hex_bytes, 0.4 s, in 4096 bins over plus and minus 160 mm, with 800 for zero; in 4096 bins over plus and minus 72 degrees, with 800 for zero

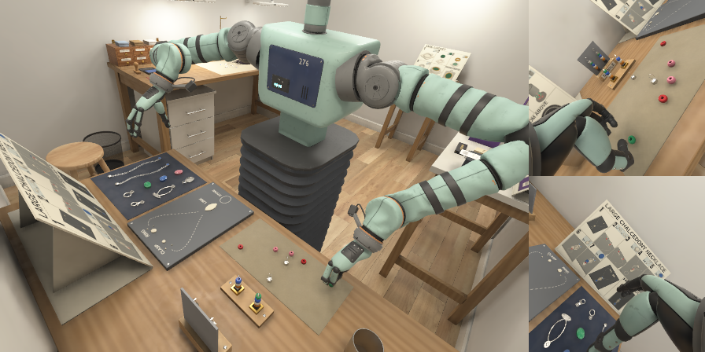R -282 364 701, 0 100 0, -69 0 -72, 81, tips 13 -10 103, 18 89 104, 3 90 105. L 225 551 385, 0 100 0, 80 0 60, 14, tips 14 -21 90, 14 -58 92, 6 -37 62. Base. Camera 582, 6 57 82, 99 -10 0

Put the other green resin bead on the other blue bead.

8008008008008008000008008008008008008008008008007F780184D800800800D3C800800800800800800800800800800800800
